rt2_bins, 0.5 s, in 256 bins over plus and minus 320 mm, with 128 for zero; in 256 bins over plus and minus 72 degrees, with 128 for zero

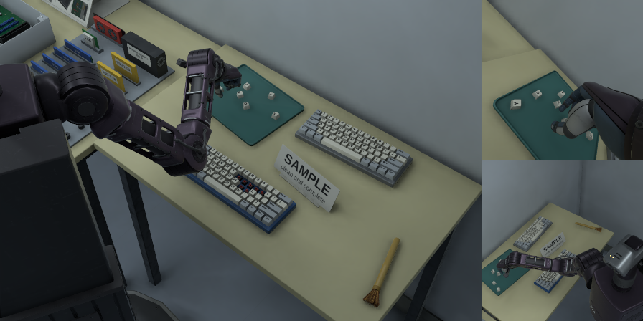R 363 -534 68, 0 1 -100, 55 -83 -1, 11, tips 12 23 104, 12 57 105, 5 37 62, -8 34 56, -18 33 50. Base. Camera -845 -168 1260, 61 -21 -76, -35 -94 -2

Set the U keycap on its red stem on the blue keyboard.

0 148 126 122 128 128 107 220 128 128 128 128 128 128 128 128 128 128 128 128 128 128 128 128 128 128
